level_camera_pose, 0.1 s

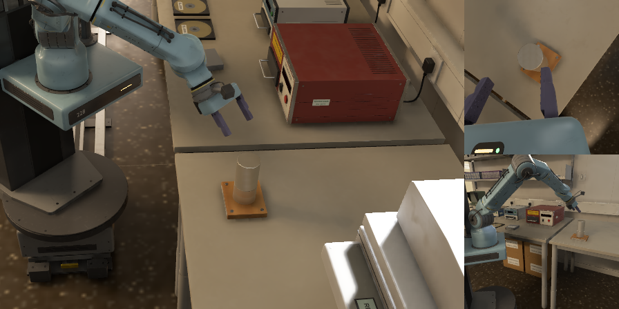R 64 904 1120, 54 72 -43, -63 1 -78, 72. Base. Camera 1130, 5 66 75, 100 -8 0
R516726530554572457437501422072 B500500500

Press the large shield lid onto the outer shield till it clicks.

R516725530554572457437501422072
